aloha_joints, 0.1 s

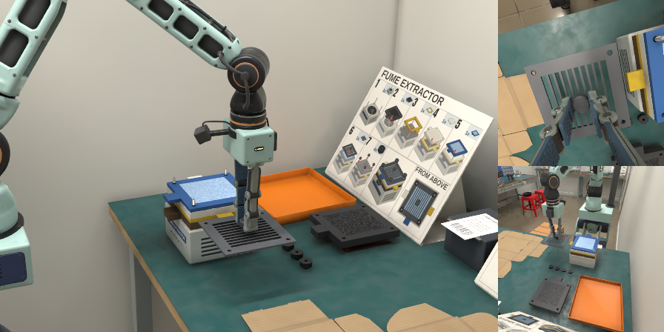R joints -12 28 -35 104 21 54 -33, 488 -123 144, 0 1 -100, -2 100 1, 24. Torso joints 326. Base. Camera -48 -1366 806, 37 85 -38, 92 -39 1
[-0.217, 0.496, -0.619, 1.816, 0.361, 0.947, -0.577, 0.18, 0.326, 0.000, 0.000, 0.000]

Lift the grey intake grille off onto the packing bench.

[-0.166, 0.579, -0.566, 1.857, 0.418, 0.822, -0.631, 0.09, 0.326, 0.000, 0.000, 0.000]
